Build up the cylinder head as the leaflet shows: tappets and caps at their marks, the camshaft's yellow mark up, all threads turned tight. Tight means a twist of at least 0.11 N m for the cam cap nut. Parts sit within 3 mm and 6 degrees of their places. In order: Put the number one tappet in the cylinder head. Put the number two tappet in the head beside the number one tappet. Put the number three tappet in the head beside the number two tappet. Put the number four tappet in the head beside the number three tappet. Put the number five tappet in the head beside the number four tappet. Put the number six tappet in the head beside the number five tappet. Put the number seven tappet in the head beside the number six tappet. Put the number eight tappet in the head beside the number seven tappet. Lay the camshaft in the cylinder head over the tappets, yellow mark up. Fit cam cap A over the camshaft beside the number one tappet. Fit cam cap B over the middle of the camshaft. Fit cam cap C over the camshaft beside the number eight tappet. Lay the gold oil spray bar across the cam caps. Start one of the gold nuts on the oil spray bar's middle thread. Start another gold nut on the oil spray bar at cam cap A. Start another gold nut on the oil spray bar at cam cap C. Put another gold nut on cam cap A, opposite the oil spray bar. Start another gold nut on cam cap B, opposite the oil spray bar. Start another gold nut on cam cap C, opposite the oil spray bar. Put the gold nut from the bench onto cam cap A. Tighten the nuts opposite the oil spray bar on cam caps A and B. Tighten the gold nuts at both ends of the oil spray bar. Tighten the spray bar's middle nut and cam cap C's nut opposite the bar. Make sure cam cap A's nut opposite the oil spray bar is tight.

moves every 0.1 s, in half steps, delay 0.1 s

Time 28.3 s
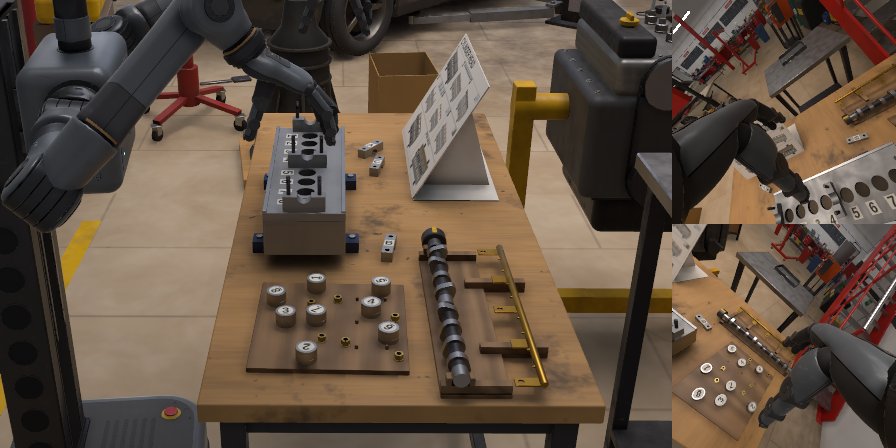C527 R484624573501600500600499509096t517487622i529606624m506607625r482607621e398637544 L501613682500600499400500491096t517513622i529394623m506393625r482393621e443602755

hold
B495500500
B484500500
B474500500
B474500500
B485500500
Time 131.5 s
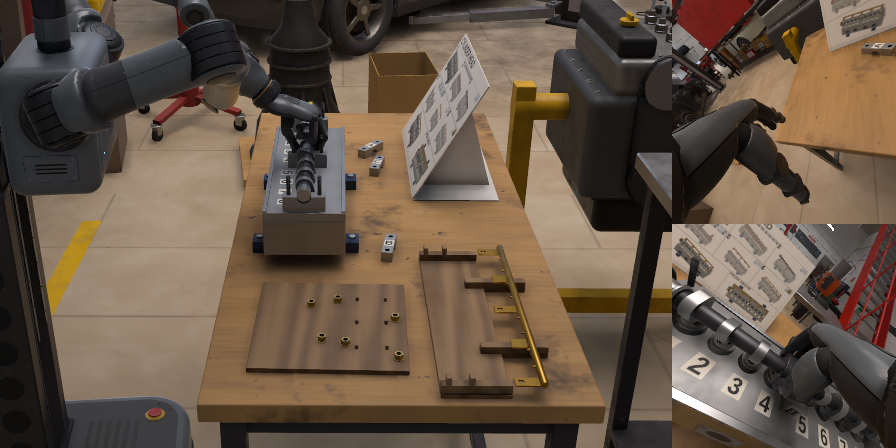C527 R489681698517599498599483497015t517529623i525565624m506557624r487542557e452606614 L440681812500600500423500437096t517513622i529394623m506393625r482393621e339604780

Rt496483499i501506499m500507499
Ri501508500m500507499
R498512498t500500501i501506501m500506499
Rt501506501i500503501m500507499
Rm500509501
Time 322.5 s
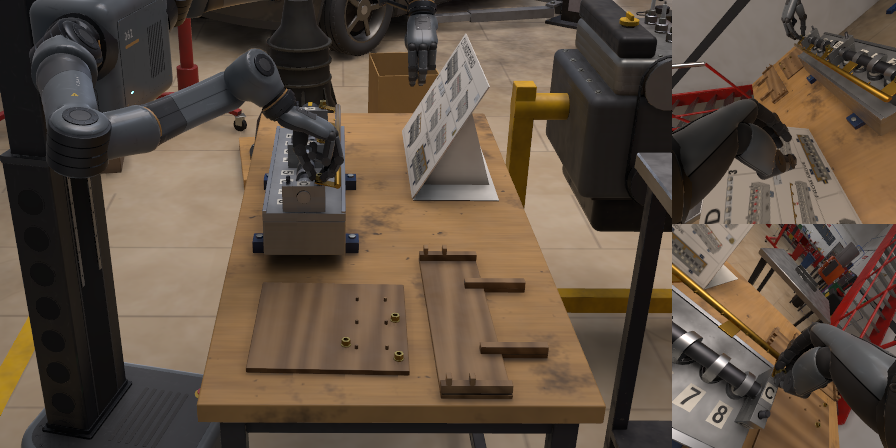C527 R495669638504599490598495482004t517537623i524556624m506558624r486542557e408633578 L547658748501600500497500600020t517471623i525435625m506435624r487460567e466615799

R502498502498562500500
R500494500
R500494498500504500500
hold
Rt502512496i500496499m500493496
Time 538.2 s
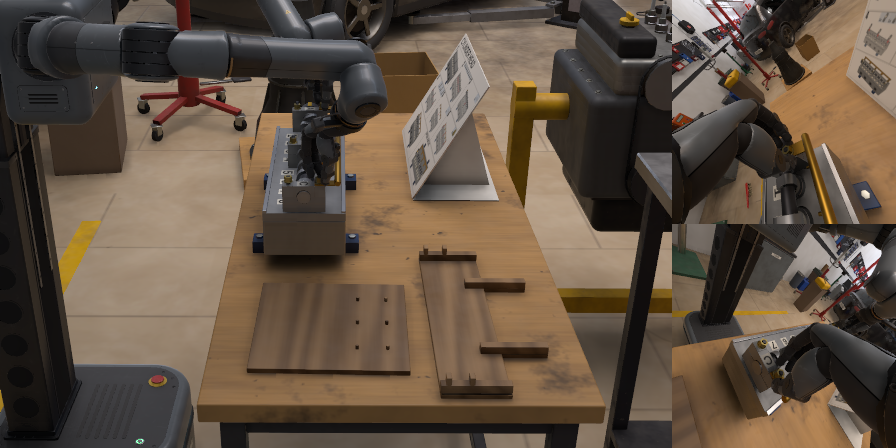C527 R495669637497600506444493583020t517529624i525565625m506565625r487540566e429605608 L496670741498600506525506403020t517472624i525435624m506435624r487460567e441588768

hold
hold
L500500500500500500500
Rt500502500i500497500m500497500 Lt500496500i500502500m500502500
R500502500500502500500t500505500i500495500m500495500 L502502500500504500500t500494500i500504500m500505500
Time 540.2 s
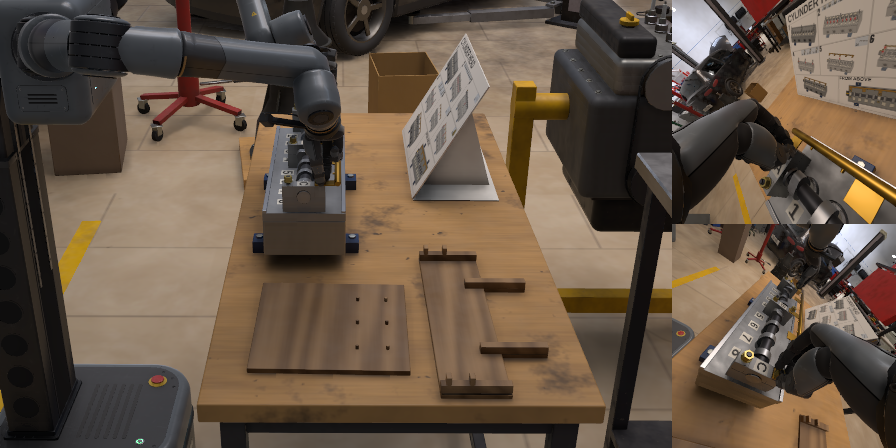C527 R495670637503600506524493597003t514537623i524556624m506556625r487541560e408596592 L496670741504600506451507413000t524455621i524448623m506442625r487459560e434580782

R500502500500552500500t509530486 L498502502498548500500t498477487m500516491r500499497e477488537
R502502500500554502500m500482490r500501498 L498504500500548500500
R502500498500552502500 L494504501500548502500
R504502497498550500500t514529486i499488494m500481489r500501499e477474499 L496504501500546502500t497478488i499513494r500499499
R504502497498546500500 L496504501500546502500
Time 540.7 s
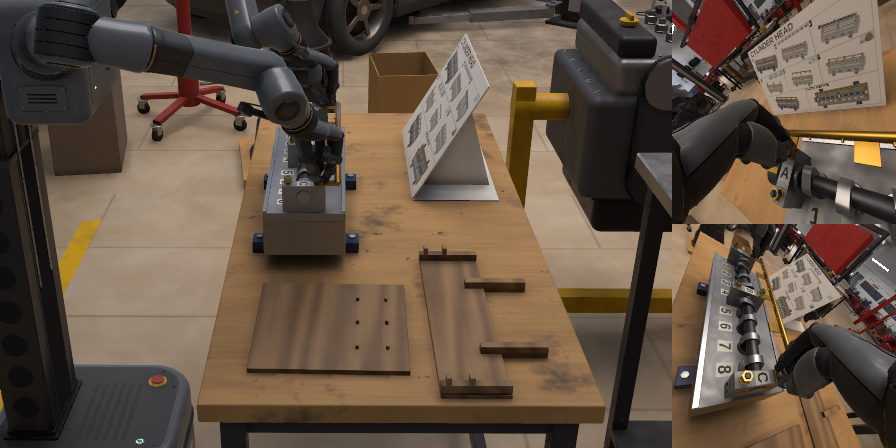C527 R494670638506600505566492574001t509537622i524552623m506558625r487542557e399590589 L496669741506600504418507443000t525454621i524445624m506445624r487458557e428578793

R503500495500540500500t517530486i499492496r500501499 L494504501500548502500i499515494r500499499
R503500493500538500500 L494504501500548500500e472520553
R503500495498536500500t519531485i499493497e491508494 L494504501500546500500m500513493
R505500495498538500500 L494504501500546502500
R505500493500538500500t500528486i499491496m500480489 L494504501500544502500e472522544
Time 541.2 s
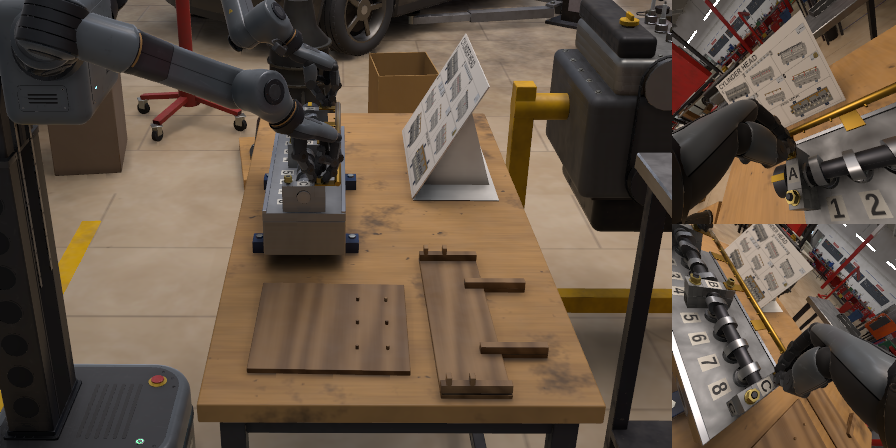C527 R495670639508600503588492547000t523543621i524551622m506557625r486543556e396590588 L496669741508600501402508484000t527452620i524442625m506446623r486457556e421581805

R498502490500524500500t496518491i499486494m500485492 L494502501498528500500
R494500489498510500500 L494502499498510500500
Ri499483493
R495500485
Rt499516492 Lt496482490
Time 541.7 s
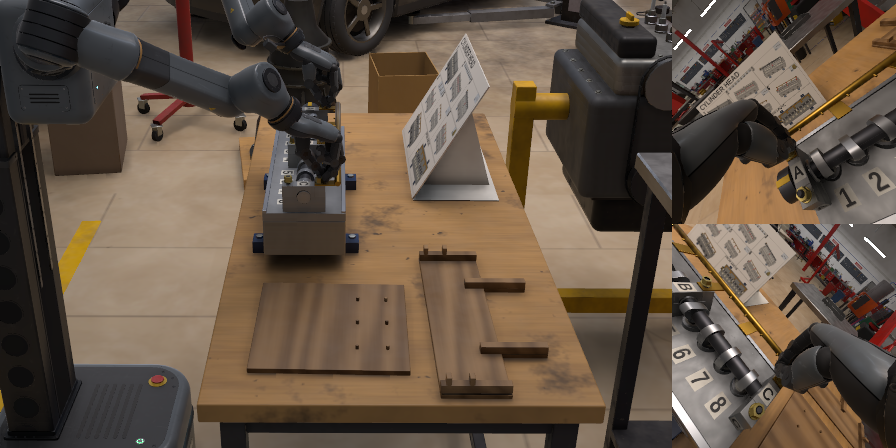C527 R496670639508600503594492534000t523549619i524558625m506554624r486543556e396591588 L496669741508600500400508501000t528451620i524442625m506447623r486457556e419583809

Rt497508496i499488495m500491495r500499502 Lt495489495i499512495m500505497r500501503
R493498487t494492502i500499498m500502499r500497506 L494500501500500502500t493506501i500501498m500495500r500501505
Rt493481504i501506499m500509500r500499507 L494498501t492519504i501493500m500488502r500503507
R495496487t493480505i501506500m500510500r500500507 Lt491522504m500487502r500502507
R498498488498500500500t492478504m500508500r500500505 L497498505500496500500t490522504m500490502r500500506
R504500497498496500500t496487502 L501498504500494500500t493511501i500498500m500497500r500500503
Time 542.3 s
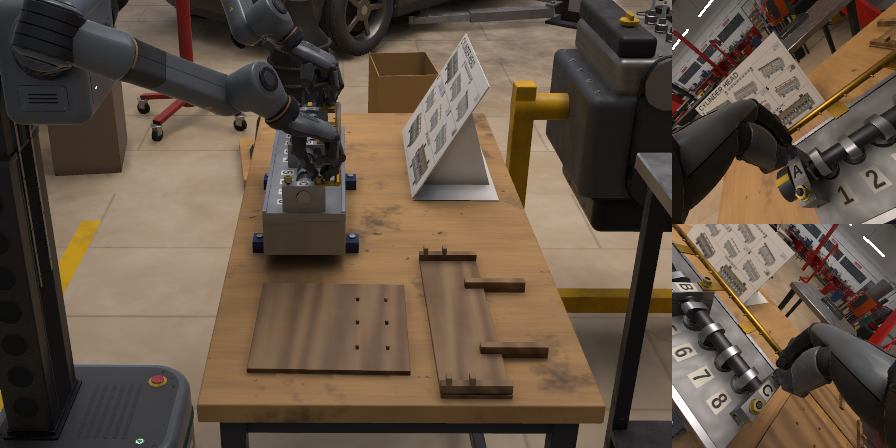C527 R494669637508600502594492533014t518533623i525564625m506564624r487541564e394591587 L495669741507600500400507501016t520469623i525436625m506436624r487460564e419583809

R506500501498494500500t499496500m500501500 L503500504500492500500t497501500
R505500503498490500500t501501500m500499500 L501500504500490500500t500497500m500501500
R500498502500482500500t501503500 L499500504500482500500m500501500
R500498500500476500500 L498498500500474500500t501498500
R500500498500472500500 L500498498500468500500
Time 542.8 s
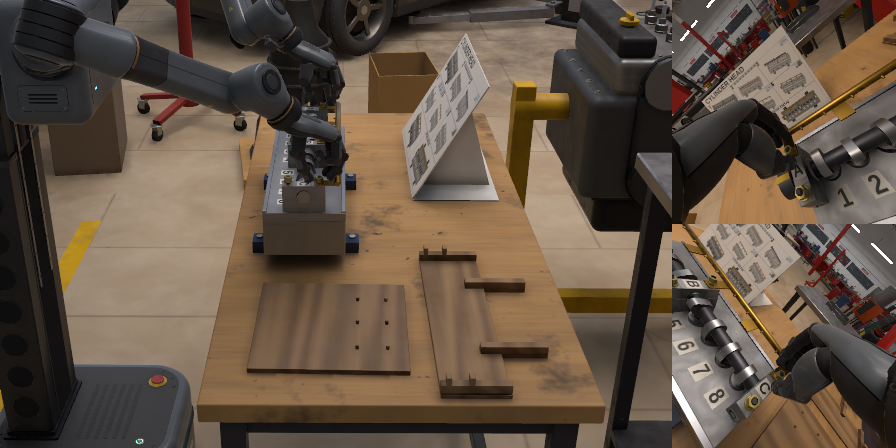C527 R495669638507600503590492544021t517528624i525565625m506566624r487541566e396590588 L495669742507600500401507489021t516472624i525435625m506435625r487460566e420583807

R499502496500470500500 L503500495500466500500
R499500496498468500500 L503502495500464500500e525492464
R499500496498466500500 L502500498502462500500
R500500498500460500500 L500498498502462500500
R500500500500454502500 L500500498500462500500
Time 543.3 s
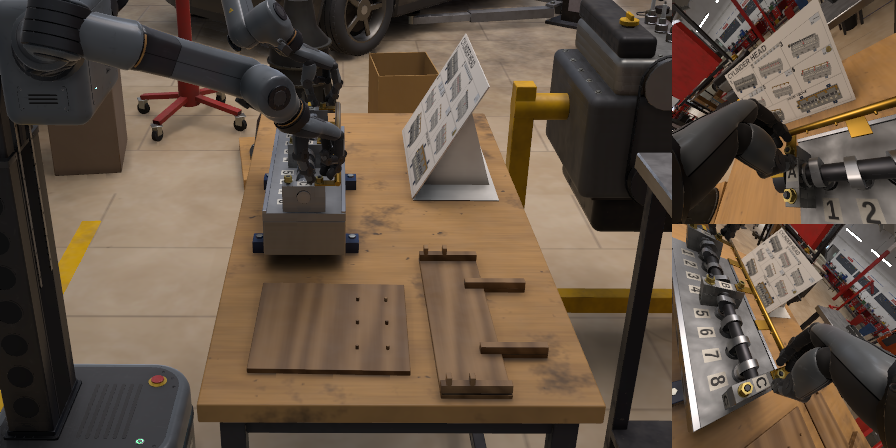C527 R495669637506600504573493568020t517528624i525565625m506566624r487541566e399590589 L495669742507600503410508456020t517472624i525435625m506435625r487460566e427582798

R500500500500446502500e535512511 L500500500500462500500
R502500500500436500500 L502500502500462500500
R502498502500420500500 L502500500500464500500
R502500500500408500500 L500502500500464502500
R504500499500402500500e586534552 L502500498500462502500e519500461
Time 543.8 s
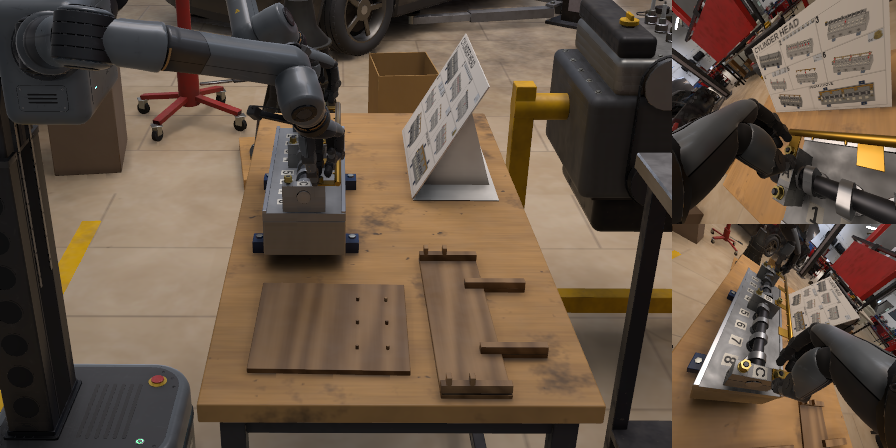C527 R495669637503600506520493598020t517528624i525565625m506566624r487541566e413597594 L495669741506600504431507428020t517472624i525435625m506435625r487460566e432583790

R504502499498398502500 L502500500502462500500
R502502502498396502500 L502500500502462500500
R502504500498398500500e579528586 L500502502500464500500
R502502500498398500500 L500502502500464500500
R502500502496404501500 L500502500500464500500
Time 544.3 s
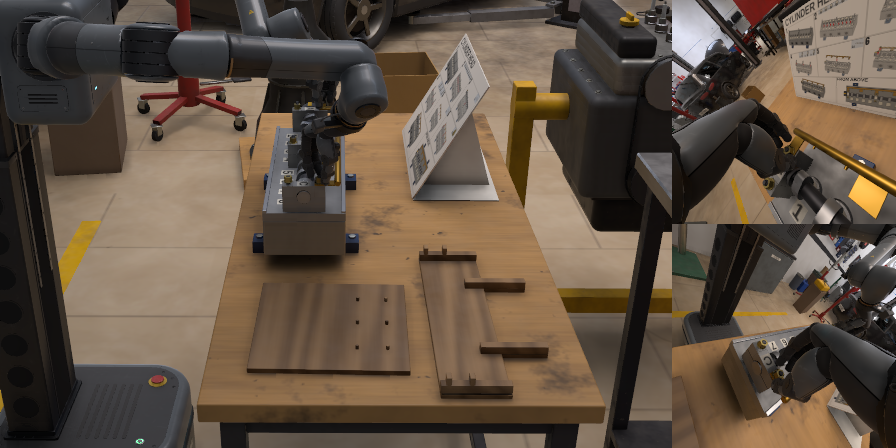C527 R495669637497600506432493573020t517528624i525565625m506566624r487541566e434606614 L495669741503600506461507408020t517472624i525435625m506435625r487460566e437584782

R500502502496440501500 L500500498500478500500
R500500498496478499500 L500500500
R499500496
hold
hold
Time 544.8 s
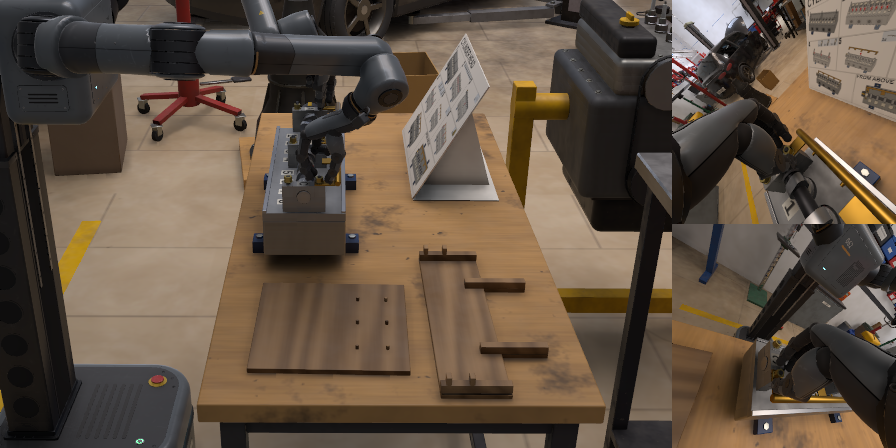C527 R495669637495600503410494543020t517529624i525565625m506566624r487541566e437607620 L495669741502600506474507404020t517472624i525435625m506435625r487460566e438586780

hold
hold
L498498502
hold
hold
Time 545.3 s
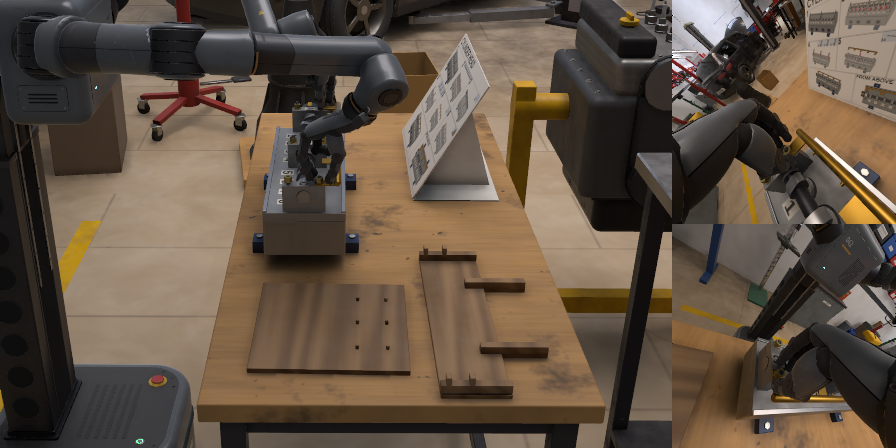C527 R495669637495600503410494543020t517529624i525565625m506566624r487541566e437607620 L495669741502600506473507404020t517472624i525435625m506435625r487460566e438585780

hold
R500502500500502502500t500503500i500496500m500498500 L504502497500502500500t500496500i500503500m500503500
R500502502500506502500t500505500i499494500m500496500 L503506495500506500500t500494500i499505500m500505500
R500502502500508500500t500505500i499494500m500496501 L502504498500506500500t500494500i499506500m500505500
R500504500500508500500t500505500i499494500m500496501 L500502500500506500500t500494500i499506500m500505500
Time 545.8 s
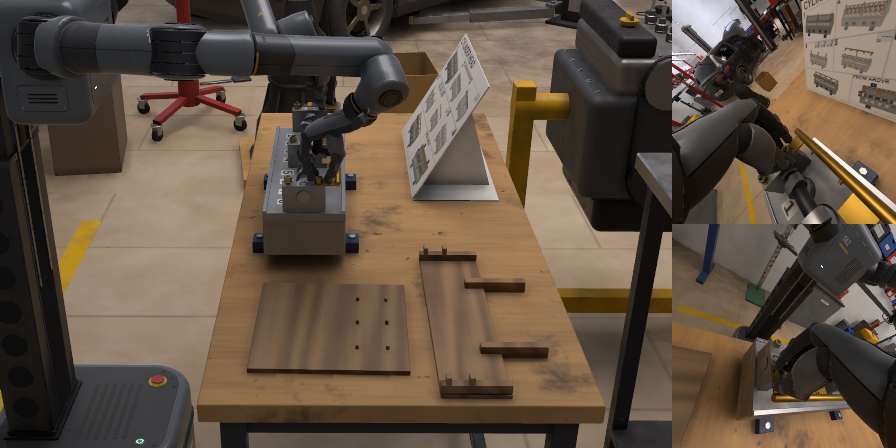C527 R496669638494600503412494546013t517532624i525560625m506562625r487541566e437608620 L496670741502600506471507405011t517467624i525439625m506439625r487460566e438586780

R500504500502508500500t500505500i500498500m500495500 L500500500500508500500t500495500i499506500m500505500
R500504500502510500500t500506499i500499499m500494499 L500500500500512500500t500500499m500501500
R500504500500520502500m500494500e494496491 L500500500500520500500t501488495i500506497m500505497r500499499
R498502500500532502500t500501499m500495500 L500500500500532500500t503476490i499511495m500510494r500500497e488486519
R498502500500544500500 L498500500500540500500t504468485i499514493m500515492
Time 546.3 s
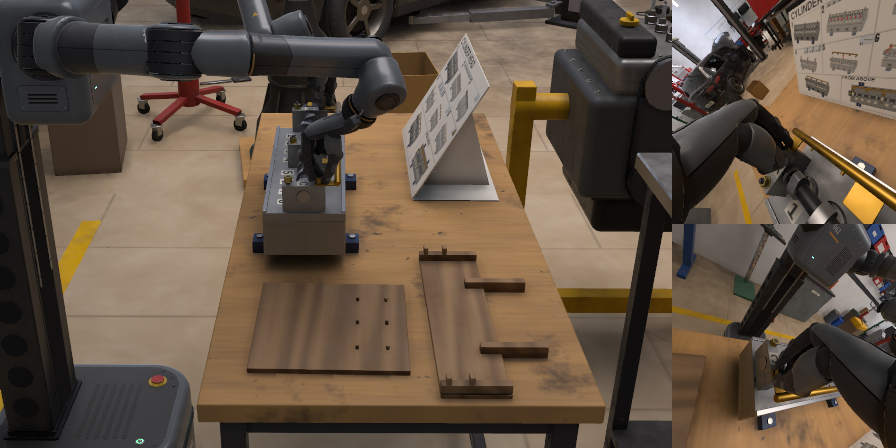C527 R496669637495600504420493560006t516535624i525560625m506555625r487541566e435607617 L496670741503600506455507411004t517464623i524445624m506441624r487460565e436584783

R498502500500550500500t502512496i499492498m500495497r500500499 L498498500500542500500r500500497
R498502498500552500500t504525490i499487495m500491494r500500497 L500498500500544500500t504470486r500500497
R500502498500554500500t505533485i499483494m500487492 L500498500498544500500t503471487i499514494r500500497
R498500498502554502500i499484493r500500497 L500498500498544500500r500500497
R496500499502554500500i499484493r500500497 L502498500498544498500e475494536
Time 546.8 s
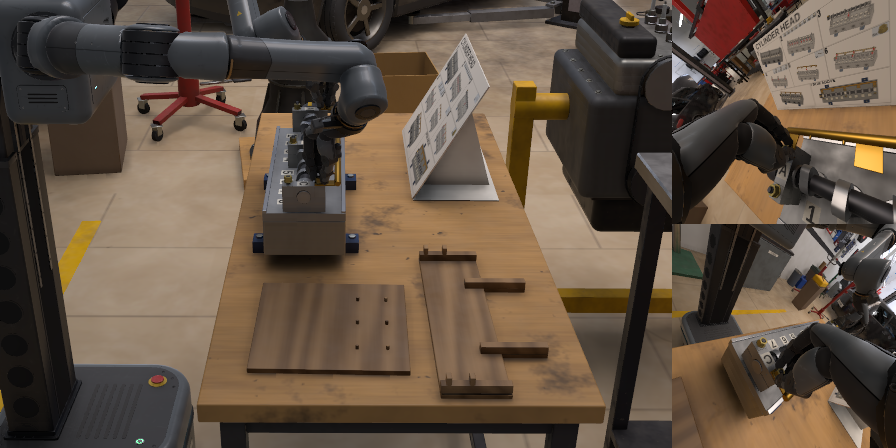C527 R496670637497600506458493591000t513539622i525559625m506546620r487541563e426604605 L495670741505600505423507436002t520462623i524443624m506442624r487460560e431583793

R496500503500552500500t508528487i499482493 L502498498498546498500t499472487i499516493m500513493r500499497
R496500503500552500500t510528487r500500497 L502498498498546498500
R496500503500554500500 L504498497498546498500t496473487i499518492
R496500503502554500500t511528487r500501497 L503498495500546500500r500499499
R496500503502552500500 L503498493500546500500e474502534
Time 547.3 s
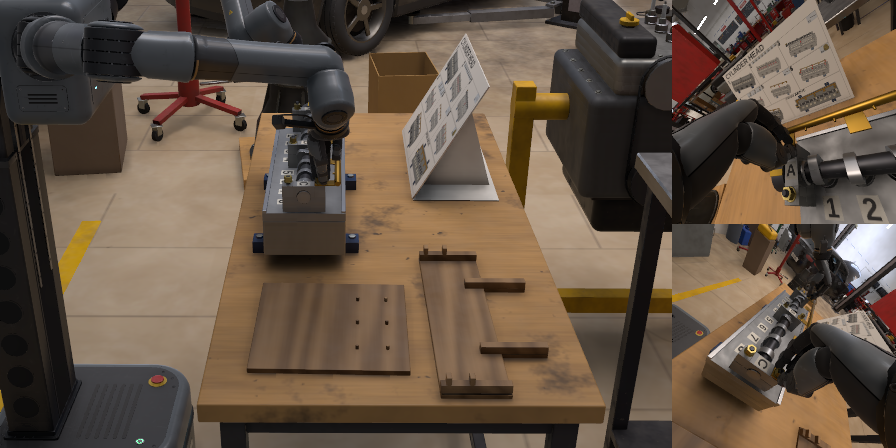C527 R495670637501600507507493600000t511539622i525559625m506547620r487541559e414600594 L495670742507600503404507473001t524461623i525441625m506445624r487459557e424583803

R496502503500552500500 L503498493498546498500t492474487m500510494r500499499
R497502505500554502500t512528486r500501498 L503498493498548498500
R499504504500554502500 L501498494498548500500
R498506502500554500500 L500498492498548500500t488475487i499518492m500507495r500499500
R499508504502550500500t508525489m500496498e470478492 L501496496498544500500t487477488i498520491e479512525
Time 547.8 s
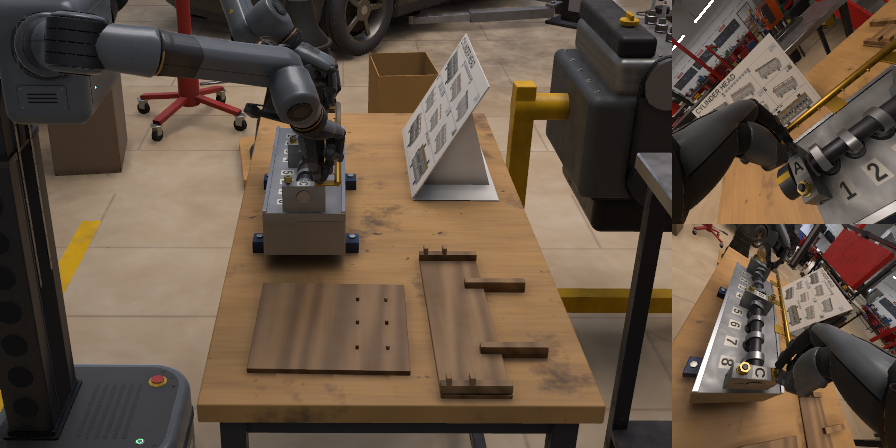C527 R495668637505600505554493584000t517544621i524554624m506545619r486542556e402595589 L495670742508600500401508515000t526457622i525441625m506447623r486458556e417585811

R500512502502530500500t503522489m500496498 L503496493498528500500t496475487i498519493m500509494
R500512502t504523489
Rt504524488
R502512502500500502500
Rm500495497
Rt504523489m500496497 Lt495482492i499514495m500507496
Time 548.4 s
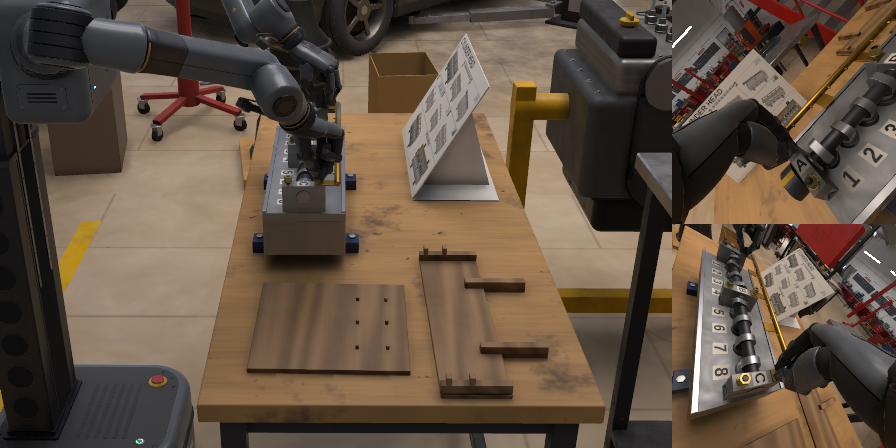C527 R495668637506600505565492576000t517545621i524554624m506545620r486542556e399593588 L495670742508600499404508526000t528456621i524442625m506448623r486457557e415586813

R500512500t502514494i499493497m500501500r500500502 L501496496t498494498i500505499m500502499
Rt501497500i500503499m500512503r500498506 L502498500t500501500i500499500m500499500
Rt500485503i501509501m500514504r500497507 L502498500t500504501m500499500
Rt500484503i501511501m500514504r500498507 Lt499505501i500499499m500498500
Rt499482503i501510502m500511503r500500505 Lt499505501i500499500m500497500
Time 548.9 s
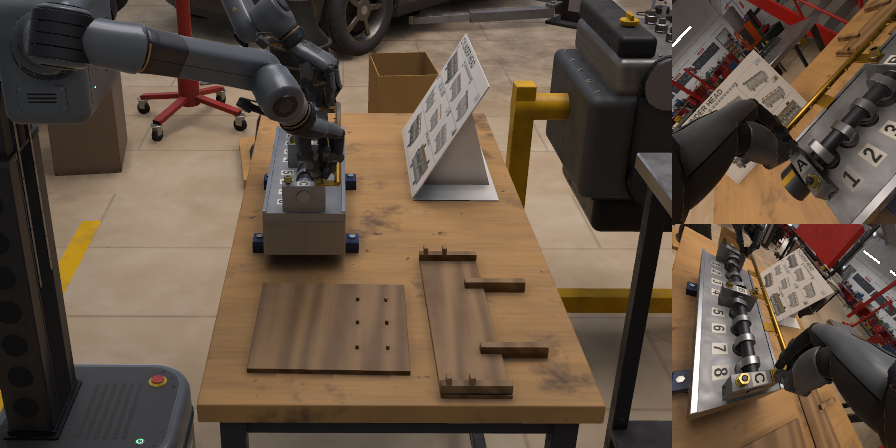C527 R495668637506600506565492576003t517541621i525562624m506559623r487540563e399593588 L495670742508600498404508527000t529456621i525439625m506446623r486457557e415586814

R497512496498496502500t500482503i500504500 L500500500500502502500t497509501i500496499m500493500r500501502
R497504495498474502500t500481503i500500499 L500490500500516502500t493515502i501494499m500489501r500501505
R501488496500450500500t500489501i500499500r500500501 L501480496500532500500t492516503m500488502r500501505
R502468500500434500500t500501500 L503470495500542500500t491508502i500498500m500493502r500501505e483488506
R500462502500426500500t500506500 L502466489500546500500i500501500m500499501r500501505e490486500
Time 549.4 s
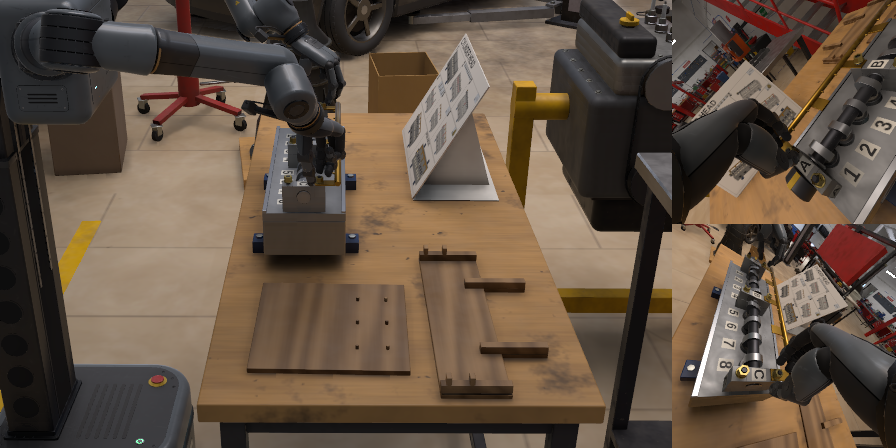C527 R495666636503600506538493592026t517522624i525566625m506565625r487540567e405595590 L495666741507600497411507546023t521473624i525433624m506433624r487458562e412584815

R491472504502426500500t500506500 L501472455500544500500r500501504e514484481
R478488502502432500500 L499486416500542500500t499499500r500501503
R471498498500440502500e528506519 L501496387500538500500
R466500495498446502500 L502498371500534500500
R465498499498450500500 L499498367500532500500
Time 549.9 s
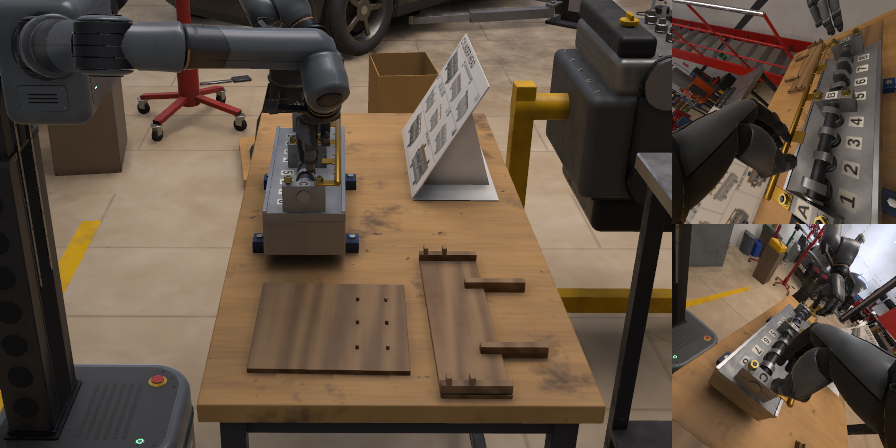C527 R489662637499600507479493597020t517528624i525566625m506565625r487540567e414598595 L495662718505600494435507575020t517472624i525434624m506435625r487460566e423580802

R464500501500450500500 L499498376500532500500e557504421
R468498505500446500500 L500498390500532500500
R474502501498444500500 L501502406500536500500
R486516501498438502500e539510531 L501514445500540500500
R496530503500430502500e552516542 L502528479498544498500
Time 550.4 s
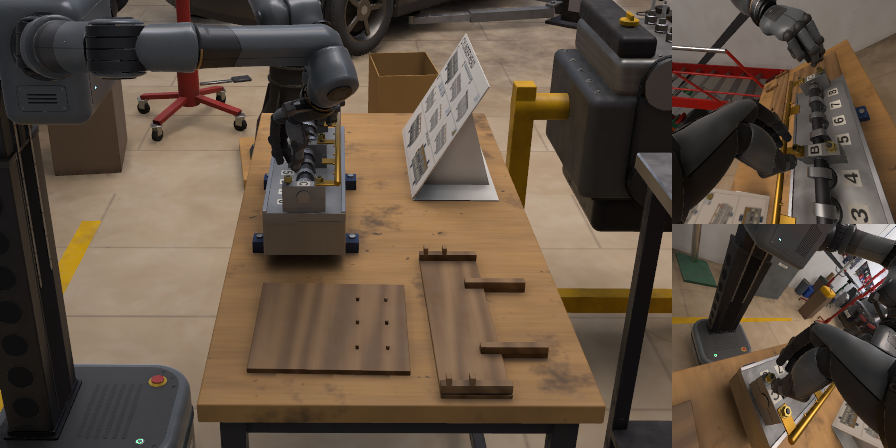C527 R481663637496600506432493573020t517528624i525566625m506565625r487540567e420600599 L494663690502600494463506593020t517472624i525434624m506435625r487460566e437589786

R501534504500426500500e547522541 L502534500498546498500
R501530504498432500500e538520537 L501530504498544500500
R500518502498460500500e526510525 L500516502500528500500
R500506498500486500500
hold
